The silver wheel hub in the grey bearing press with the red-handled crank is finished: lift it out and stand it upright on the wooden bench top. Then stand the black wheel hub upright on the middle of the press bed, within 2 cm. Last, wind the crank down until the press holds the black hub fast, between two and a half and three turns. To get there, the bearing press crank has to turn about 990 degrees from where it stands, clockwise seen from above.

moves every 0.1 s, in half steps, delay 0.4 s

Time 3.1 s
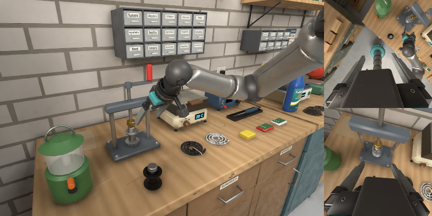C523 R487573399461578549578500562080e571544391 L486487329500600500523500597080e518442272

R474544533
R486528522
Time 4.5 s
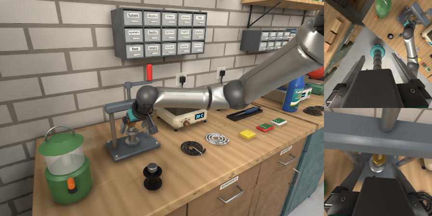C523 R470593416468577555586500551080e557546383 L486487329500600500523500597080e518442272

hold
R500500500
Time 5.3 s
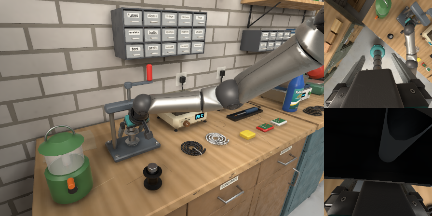C523 R466601423467577555586500551075e552545381 L486487329500600500523500597080e518442272

hold
hold
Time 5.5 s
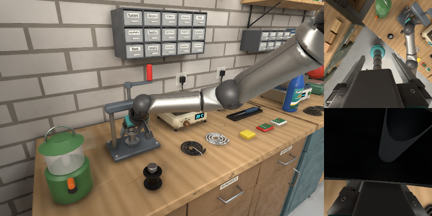C523 R466601423467577555586500551060e552545381 L486487329500600500523500597080e518442272

R505494494
R509490484e515502511
R519490468
R530492455
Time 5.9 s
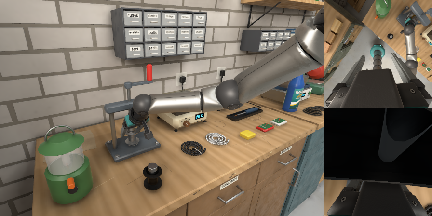C523 R466601422467577555586500551059e552545381 L486487329500600500523500597080e518442272

R543492446500504500500
R553490446500508500500
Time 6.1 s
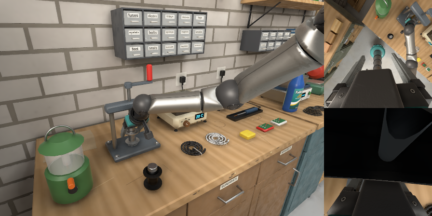C523 R467601422467577555586500551059e553545381 L486487329500600500523500597080e518442272

R574490452500512500500
R592490461500516500500
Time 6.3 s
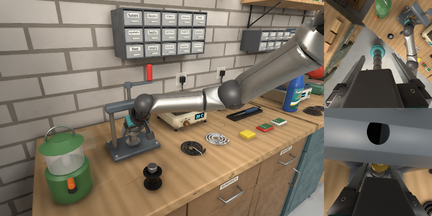C523 R468600419467577555586500551059e555546382 L486487329500600500523500597080e518443272

R603494473500516500500
R599500485500516500500e569502516
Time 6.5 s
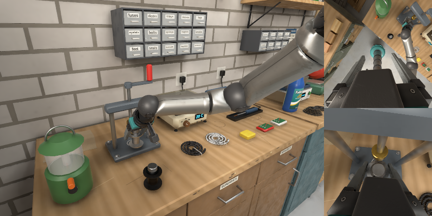C523 R473599413468577556586500551059e559548383 L486487329500600500523500597080e518443272

R579514494500512500500
R552526498499508498500
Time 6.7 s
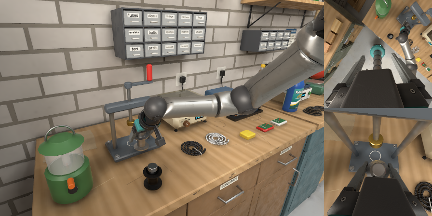C523 R480598408470576557588500547059e565550383 L486487329500600500523500597080e518443272

R526532499
R508532502
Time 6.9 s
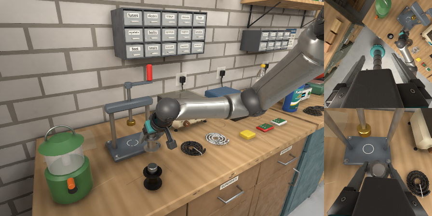C523 R493597404473576559591500541059e577552385 L486487329500600500523500597080e518442272

R502528499500502500500
R500520500
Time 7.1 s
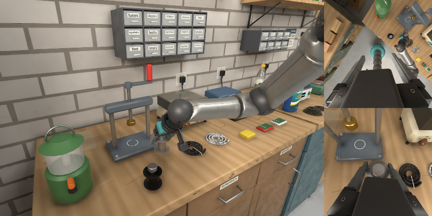C523 R500598403475576559593501538059e580552385 L486487329500600500523500597080e518442272

hold
hold
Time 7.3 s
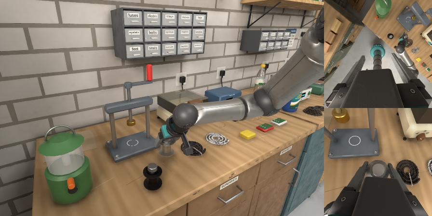C523 R503602404477577560593500536059e582552385 L486487329500600500523500597080e518442272

hold
R502500499500500500521
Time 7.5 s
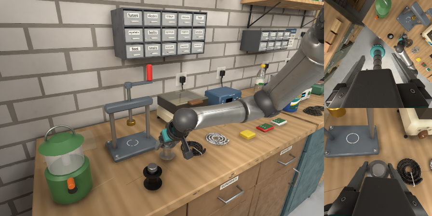C523 R503605404477577560593500536059e582553384 L486487329500600500523500597080e518442272

hold
R500500500
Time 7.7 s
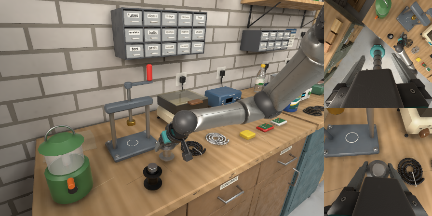C523 R503606404477577560593500535059e582553384 L486487329500600500523500597080e518442272

hold
hold
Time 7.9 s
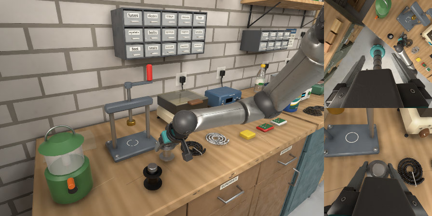C523 R503606404477577560593500536059e582553384 L486487329500600500523500597080e518442272

hold
hold
